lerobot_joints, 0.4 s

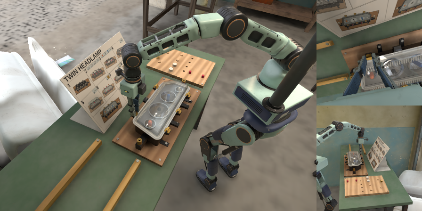R joints -71 61 4 51 -3 69 41, 223 635 93, -1 -1 -100, 56 -83 1, 20. Torso joints 391. Base. Camera -310 866 765, 56 -37 -74, -49 -87 6
{"j1.pos": -71.3, "j2.pos": 60.7, "j3.pos": 4.0, "j4.pos": 51.2, "j5.pos": -3.4, "j6.pos": 69.1, "j7.pos": 40.5, "grip.pos": 15, "t1.pos": 390.9, "forward.pos": 0.0, "left.pos": 0.0, "turn_left.pos": 0.0}

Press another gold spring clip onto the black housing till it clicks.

{"j1.pos": -71.3, "j2.pos": 60.7, "j3.pos": 4.0, "j4.pos": 51.4, "j5.pos": -3.4, "j6.pos": 68.9, "j7.pos": 40.5, "grip.pos": 25, "t1.pos": 391.3, "forward.pos": 0.0, "left.pos": -0.1, "turn_left.pos": 0.0}
